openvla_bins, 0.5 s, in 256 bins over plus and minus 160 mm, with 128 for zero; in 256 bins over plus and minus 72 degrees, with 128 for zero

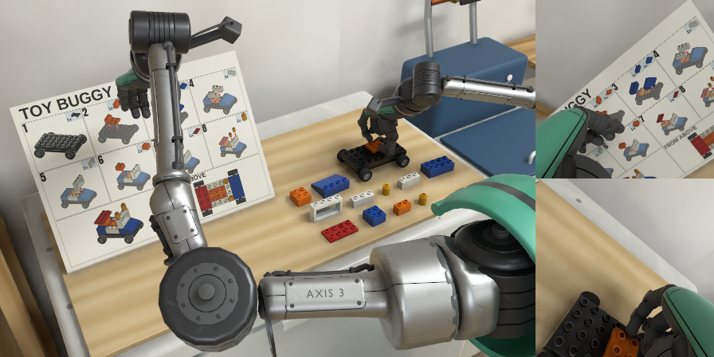R 232 -66 1229, 3 80 60, -47 -52 71, 16, tips 17 26 106, 18 68 107, 6 45 64, -10 42 57, -22 41 52. L -160 -82 893, 3 79 61, 47 53 -71, 96, tips 15 12 123, 21 -106 124, 4 -106 125, -13 -107 122, -28 -104 102. Base. Camera 759, -3 -79 -61

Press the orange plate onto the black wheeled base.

127 129 129 128 127 130 1 128 128 128 128 128 128 128 128 128 128 128 128 128 128 128 128 128 128 128 128 128 255 128 128 128 128 128 128 128 128 128 128 128 128 128 128 128 128 128 128
